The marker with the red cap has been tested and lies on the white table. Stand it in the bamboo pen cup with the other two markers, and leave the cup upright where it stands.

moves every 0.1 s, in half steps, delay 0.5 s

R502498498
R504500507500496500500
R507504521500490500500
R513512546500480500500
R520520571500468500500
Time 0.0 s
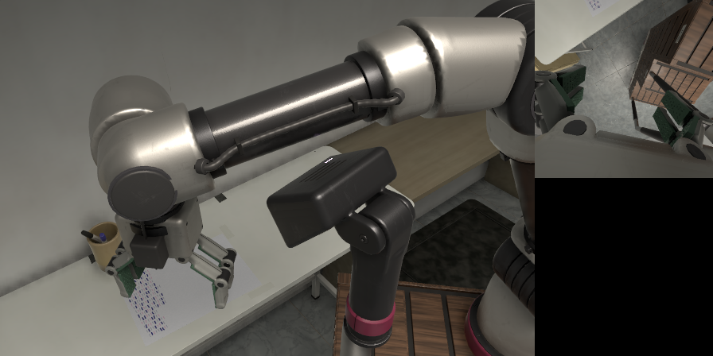C538 R464615343499600500598501483112

R524526589500460500500
R526528599500456500500
R527530603502456500500
R528532604502454500493
R526532605502454502500
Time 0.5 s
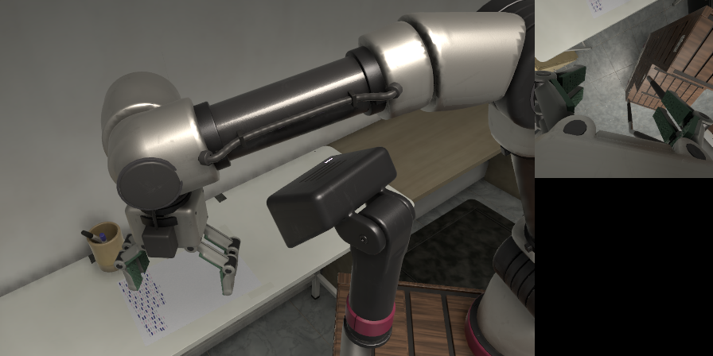C538 R465618350500600499600500493112

R526532605502454502491
R527532603502454500500
R527532603502454500488
R525534603502454500500
R526534605502456500485
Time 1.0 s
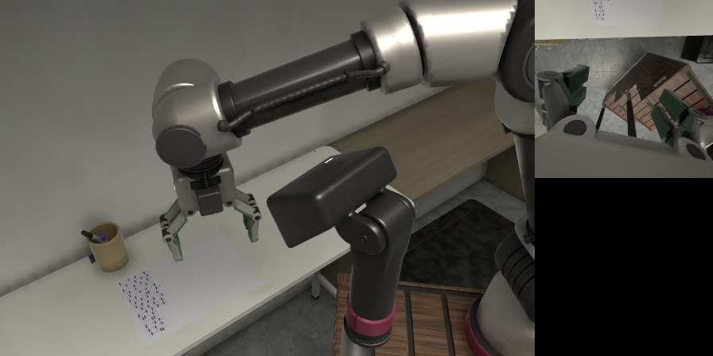C538 R472626377500600499594501533105

R526536605502456500500
R527536603502454500486
R525536601502454502500
R525536603502454502487
R525538603504454499500
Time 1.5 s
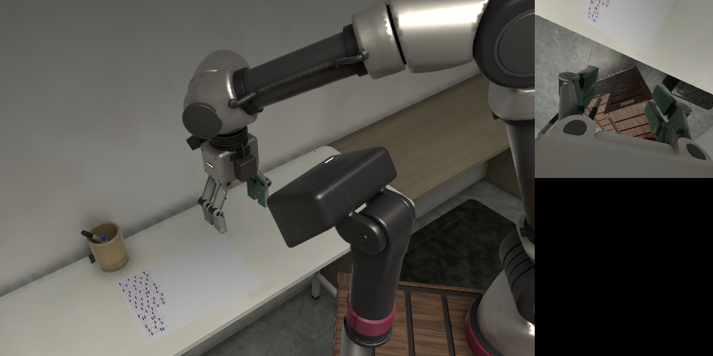C538 R478636404500600498573501569083

R525538601504454499490
R525540601502454502500
R525542601502454502495
R525542601502454500500
R524544599502454500500
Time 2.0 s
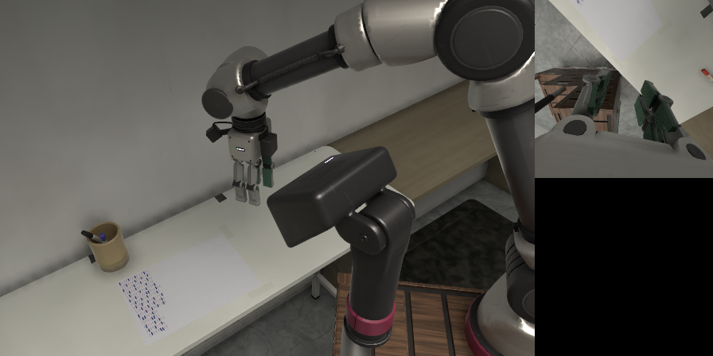C538 R485646431500600498539502592050

R524544599502454500500
R524546599502454502500
R524550599502454502500
R524552597502454502500
R522554596502454500500
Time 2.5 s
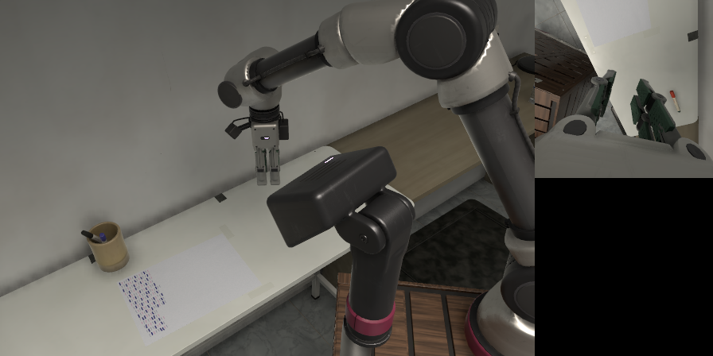C538 R491657458500600499498501600037

R523558593502454500500
R522564589502454502500
R521566585502456502500
R518570578502468502500
R515572568502484500500
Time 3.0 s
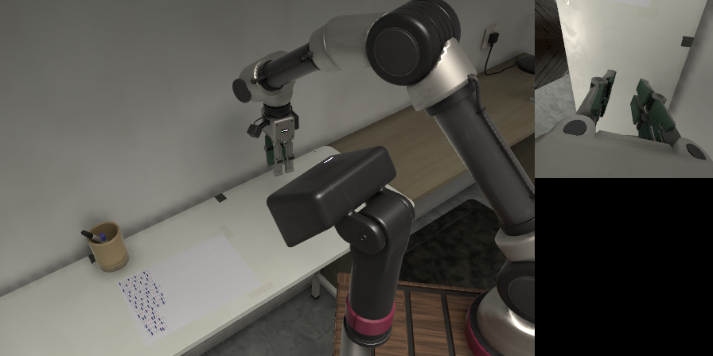C538 R498671484500600499458501591037

R511570551
R509562533
R504548516
R501532506
R500516502
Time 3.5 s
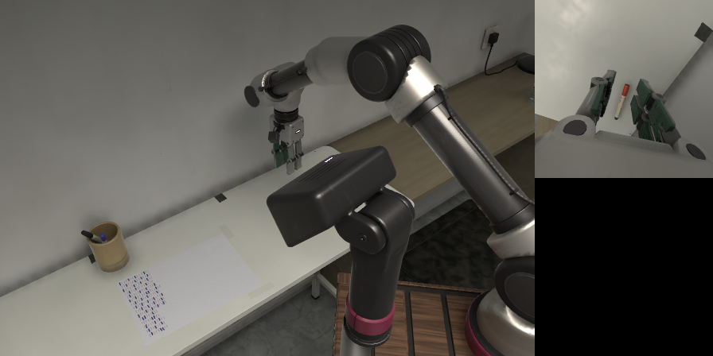C538 R503689506500600499429501570037

R502504500
hold
hold
hold
hold
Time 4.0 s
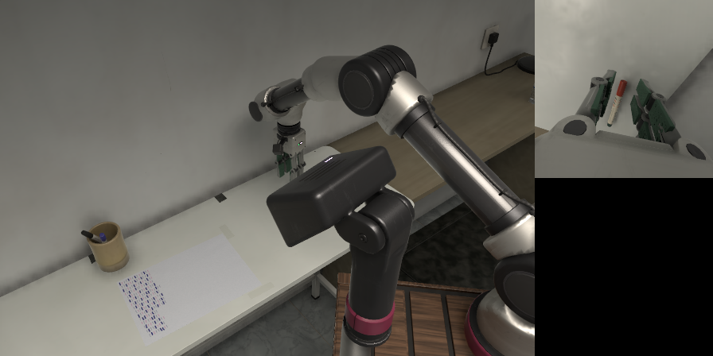C538 R505702513501600500428501570037

hold
R501494496
hold
R502494498
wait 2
R502506500
R504516501500500502500
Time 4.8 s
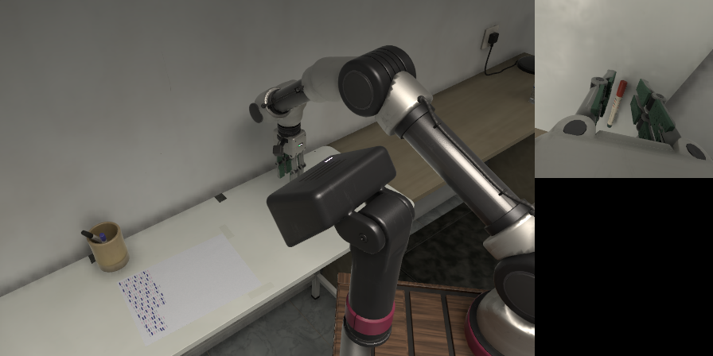C538 R505702513500600500429500570037

R507526503
R505530503
R502532502
R502526500
R503520497
R502512498500500502463
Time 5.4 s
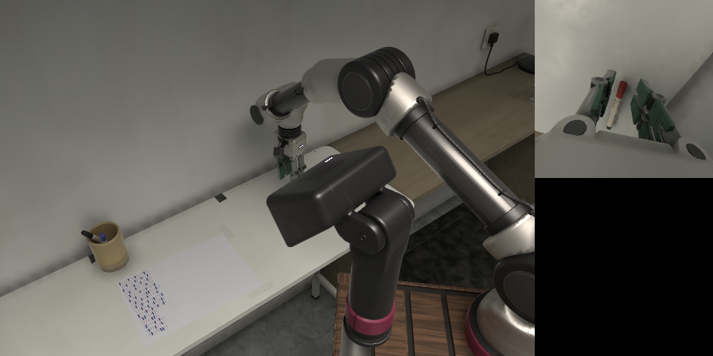C538 R505705513500600500429500570037

R500508498
R502504498
R502500498
hold
hold
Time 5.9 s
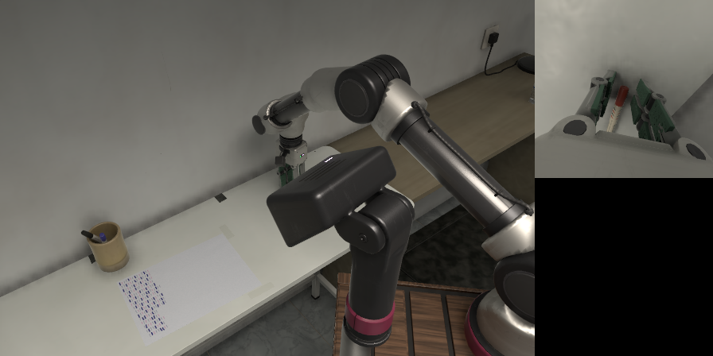C538 R506713514500600500429500570037

hold
hold
hold
R500480498
R497460497502500502500
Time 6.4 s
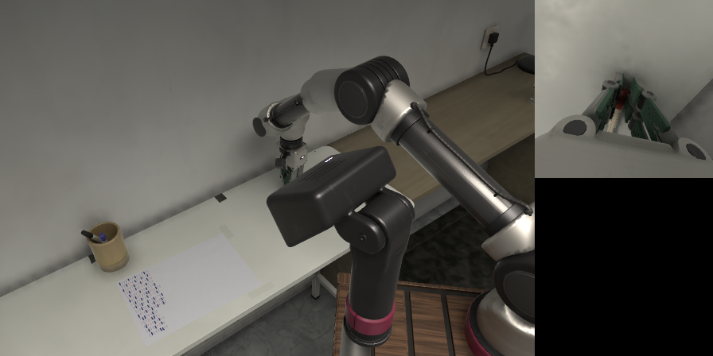C538 R506714514499600500429499570014

R488430492504504509500
R477412487502508518500
R463406480497512525500
R453412476493516530500
R442418470490518535500
R435424466488516538500
R426430461486514538500
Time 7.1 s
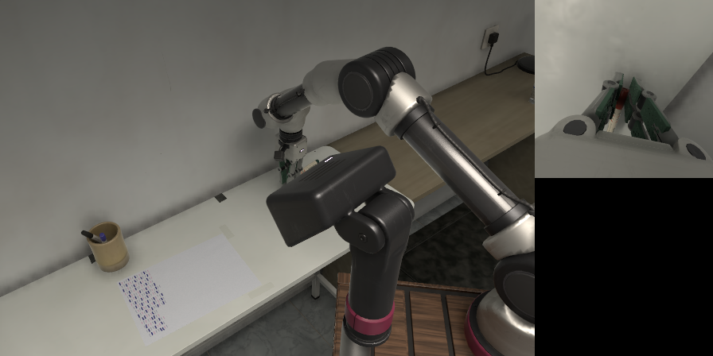C538 R504705513495600502430495571014

R421436460484514538500
R417440459484512537500
R414446456484512537500
R411450452482512537500
R409452451480510537500
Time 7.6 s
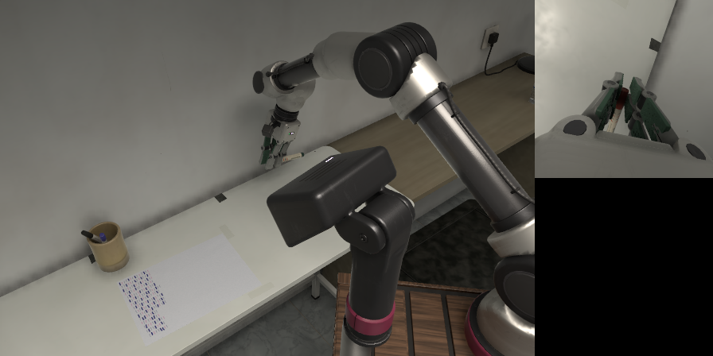C538 R489684506467594498444482581014

R405456452480510537500
R403460450479510535500
R402466448477510536500
R402466446477508536500
R400470447477510534500
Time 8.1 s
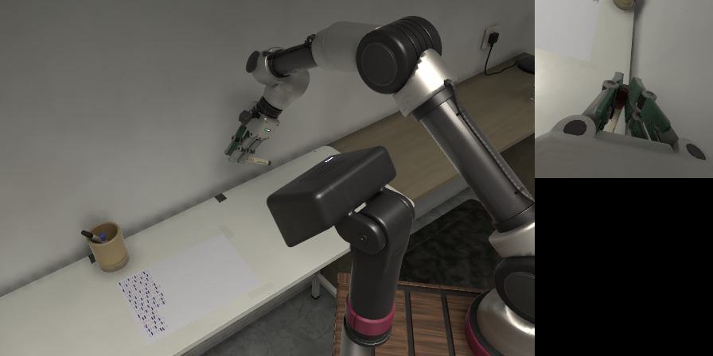C538 R467671495439579491460479589014

R400474447475510534500
R397476445475510532500
R397480445475508532500
R395482444475508532500
R399490445474508530500
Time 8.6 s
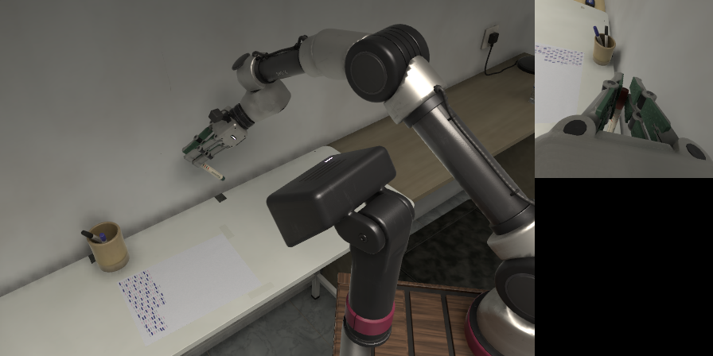C538 R441662483418554485473486595014

R404492446476508528500
R411496450479506525500
R425500460486504522500
R441502464493500516500
R459502474496500511500
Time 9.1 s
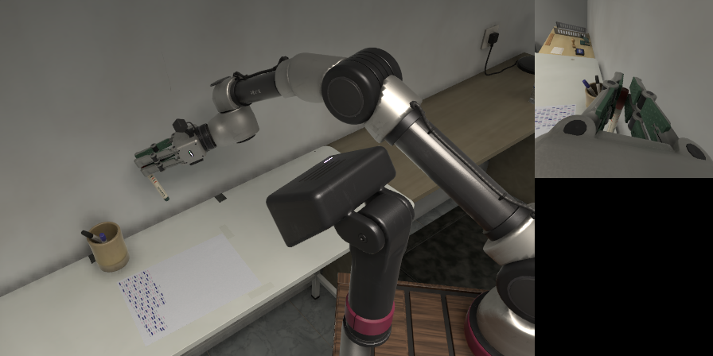C538 R414657469405527483483502598014

R473502481497500507500
R488498491499500504500
hold
hold
R502498498
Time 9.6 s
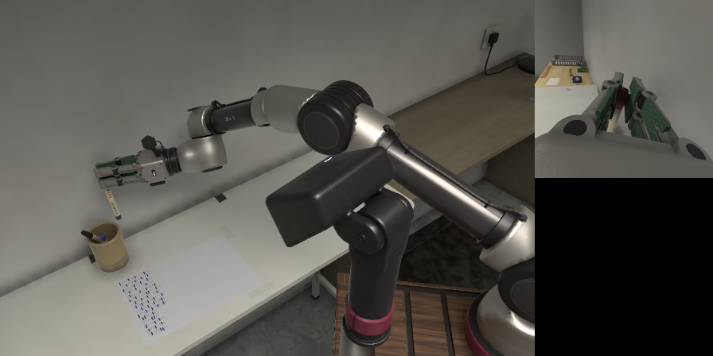C538 R394657459402507483484512598014

R501500496
R500512492502500502500
R502526489
R504542489500498502500
R504552489
R506558488
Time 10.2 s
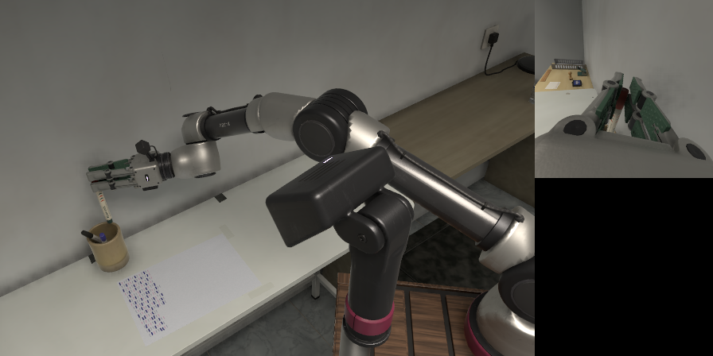C538 R391657457402505483484513598014

R506556490
R506550492
R505544493
R503532493
R503526495
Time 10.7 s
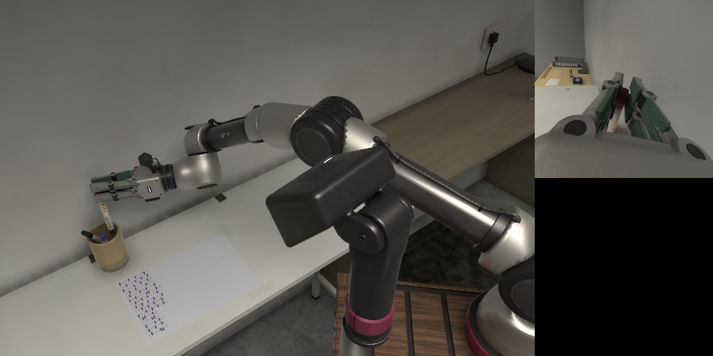C538 R391666455402504482483512598014

R503518495
R503514495
R503506495
R503500497
hold
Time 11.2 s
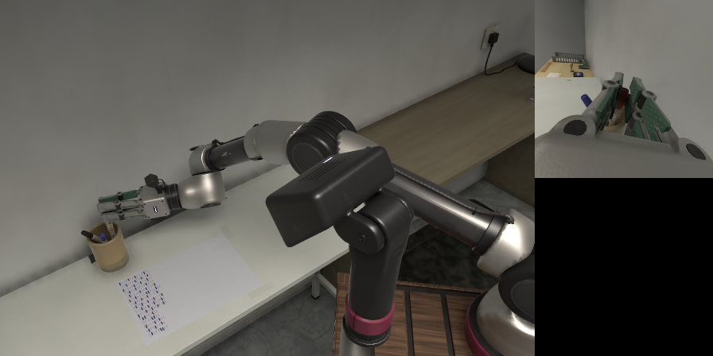C538 R392679454402504482483512598014

hold
R502498498500500500513
hold
hold
hold
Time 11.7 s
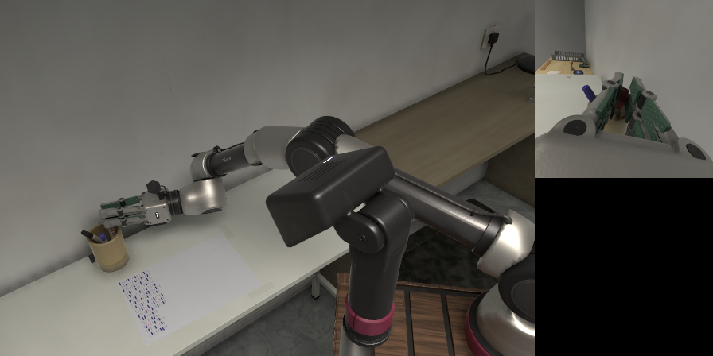C538 R392683453402503482483512598014

hold
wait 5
R508492498
R518488500
R533474503
R548458502
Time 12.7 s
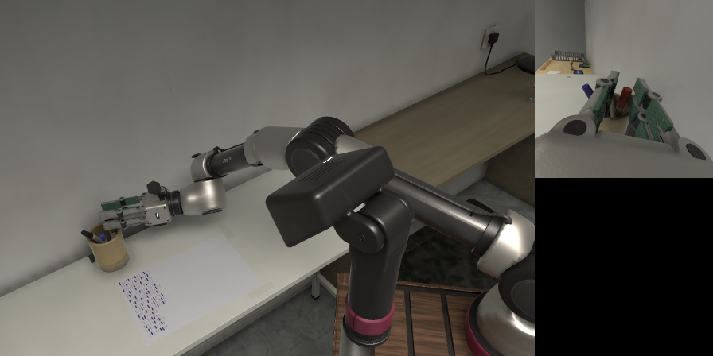C538 R392683453402503482483512598027

R553440498500500500540
R552432492500500500540
R543432490500500500540
R533438491500498500540
R523452491500498500540
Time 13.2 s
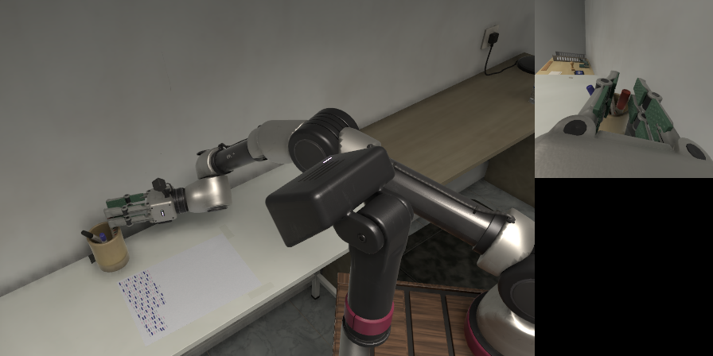C538 R397680454402503483483512598028

R517466492500498500540
R511478495500500500540
R505488497500500502540
R502494498500500502540
R502496498500498500540
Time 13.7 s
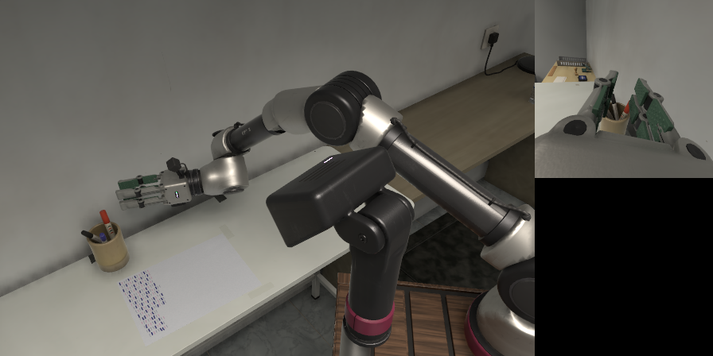C538 R408665452402503483483512598039

R502496498502500500537
R502496498
R502496498500500500500
R502496498
hold
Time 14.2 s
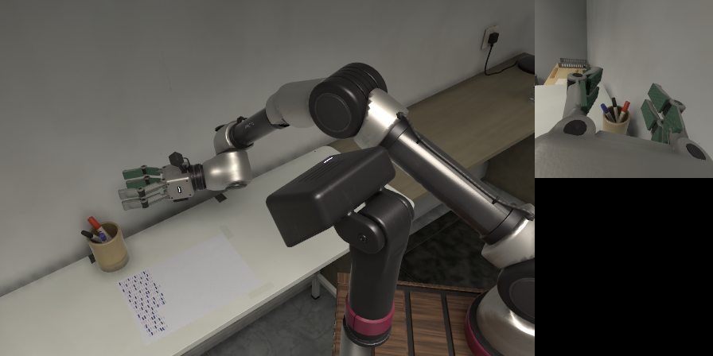C538 R409662452402503483483512598085

hold
hold
hold
hold
hold
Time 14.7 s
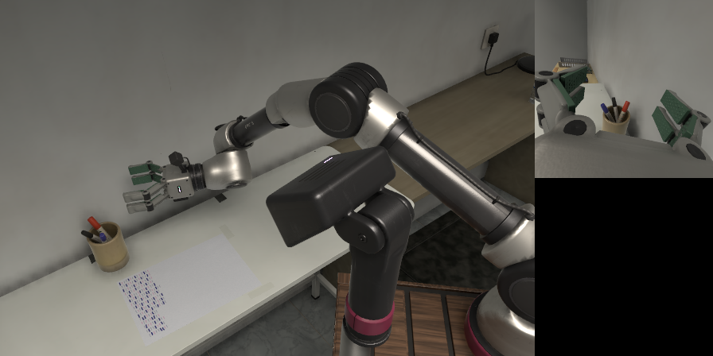C538 R409662452402503483483512598112

hold
hold
hold
hold
hold
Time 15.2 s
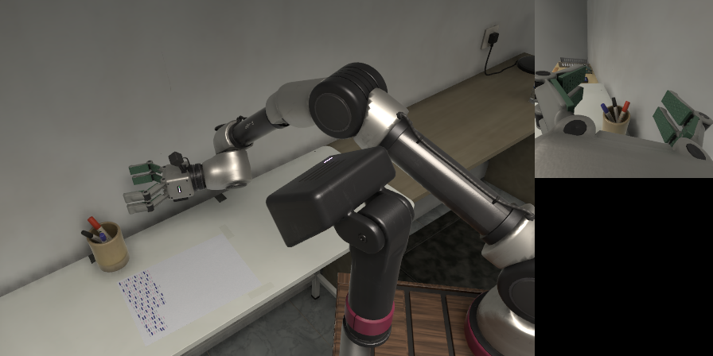C538 R409662452402503483483512598112

hold
hold
hold
hold
hold
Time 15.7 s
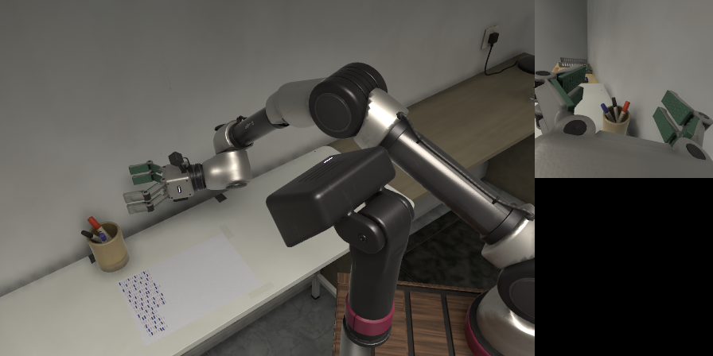C538 R409662452402503483483512598112

done
